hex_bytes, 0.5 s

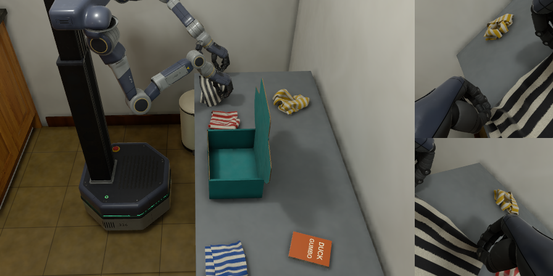R 63 1190 1552, 4 100 1, 99 -4 16, 0, tips 16 42 122, 21 57 124, 4 58 124, -13 54 122, -27 56 109. L 57 1191 1745, 3 100 -1, -99 3 12, 0, tips 16 -43 122, 20 -57 125, 4 -57 124, -12 -53 121, -28 -55 109. Base. Camera 2044, 0 69 72, 100 0 0

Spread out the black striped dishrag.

7C095B902800800800FFF8008008008008008008008008008008008008008008007CB69D902800800800FFF800800800800800800800800800800800800800800800800800800
